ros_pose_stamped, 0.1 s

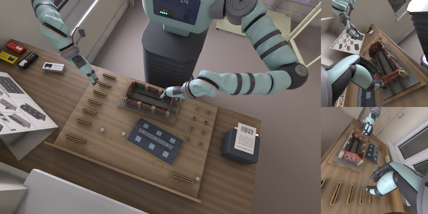R 469 -226 158, 0 0 -100, 50 87 0, 21, tips 12 23 104, 18 56 106, 4 56 105. L 430 100 118, 2 -2 -100, -18 98 -2, 29, tips 13 -18 104, 17 -59 106, 3 -59 105. Base. Camera 747 132 758, -39 -9 -92, -33 94 4
right_pose: {position: {x: 0.4689, y: -0.2262, z: 0.1584}, orientation: {x: 0.258, y: 0.966, z: 0.000, w: 0.001}}
right_gripper: {position: 0.0213}
right_thumb: {thumb_x: 0.0123, thumb_y: 0.0226, thumb_z: 0.1044}
right_index: {index_x: 0.0177, index_y: 0.0565, index_z: 0.1056}
right_middle: {middle_x: 0.0036, middle_y: 0.0565, middle_z: 0.1052}
left_pose: {position: {x: 0.4301, y: 0.0999, z: 0.1179}, orientation: {x: -0.090, y: 0.996, z: -0.009, w: 0.010}}
left_gripper: {position: 0.0289}
left_thumb: {thumb_x: 0.0125, thumb_y: -0.0175, thumb_z: 0.1043}
left_index: {index_x: 0.0169, index_y: -0.0593, index_z: 0.1058}
left_middle: {middle_x: 0.0027, middle_y: -0.0588, middle_z: 0.1054}
base: {forward: 0.0000, left: 0.0000, turn_left: 0.000}

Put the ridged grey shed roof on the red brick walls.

right_pose: {position: {x: 0.4692, y: -0.2262, z: 0.1582}, orientation: {x: 0.258, y: 0.966, z: 0.000, w: 0.001}}
right_gripper: {position: 0.0215}
right_thumb: {thumb_x: 0.0123, thumb_y: 0.0218, thumb_z: 0.1044}
right_index: {index_x: 0.0177, index_y: 0.0562, index_z: 0.1056}
right_middle: {middle_x: 0.0036, middle_y: 0.0562, middle_z: 0.1052}
left_pose: {position: {x: 0.4480, y: 0.0981, z: 0.1245}, orientation: {x: -0.159, y: 0.987, z: -0.008, w: 0.010}}
left_gripper: {position: 0.0399}
left_thumb: {thumb_x: 0.0125, thumb_y: -0.0135, thumb_z: 0.1043}
left_index: {index_x: 0.0179, index_y: -0.0656, index_z: 0.1052}
left_middle: {middle_x: 0.0037, middle_y: -0.0656, middle_z: 0.1050}
base: {forward: 0.0001, left: 0.0000, turn_left: 0.000}
